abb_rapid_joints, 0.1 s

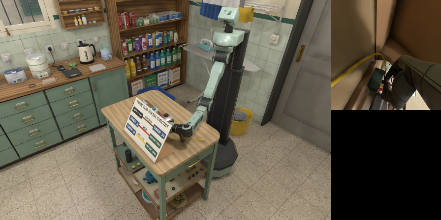R joints -6 41 54 -78 -97 10, 679 -176 64, -58 -75 -32, 78 -62 5, 0, tips 19 43 129, 24 66 133, 8 54 76, -13 52 68. Torso joints 566. Base. Camera 1652 574 1077, -66 -48 -58, -58 81 -1
MoveAbsJ [-6.2,40.5,54.2,-77.7,-96.6,10.3], vmax, fine, tool0;
g_MoveTo 0.0;
Set_thumb [19.2,43.5,128.8];
Set_index [24.4,66.0,132.5];
Set_middle [8.5,54.3,75.7];
Set_ring [-13.5,51.9,67.6];
Set_torso [566.3];
Set_base [0.0,0.0,0.0];

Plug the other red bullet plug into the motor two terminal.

MoveAbsJ [-6.2,40.5,54.2,-77.6,-96.7,10.1], vmax, fine, tool0;
Set_thumb [25.8,67.2,114.1];
Set_index [30.4,41.5,114.3];
Set_middle [8.5,54.3,75.9];
Set_ring [-13.5,51.8,67.7];
